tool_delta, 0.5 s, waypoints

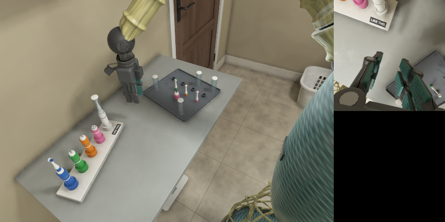R -169 548 623, 0 100 0, 24 0 97, 39. Base. Camera 724, -5 72 69, 100 7 0

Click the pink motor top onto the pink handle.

R391662534500500495500
